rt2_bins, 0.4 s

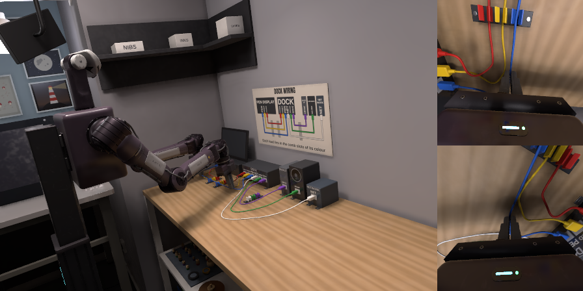R 616 -69 30, 9 -14 -99, 93 37 3, 3. L 638 253 30, 2 9 -100, -100 9 -1, 3. Base. Camera -169 -1217 554, 53 82 -22, 81 -57 -15

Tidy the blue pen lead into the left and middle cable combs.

0 127 129 119 128 128 128 255 126 127 120 128 128 128 254 128 128 128
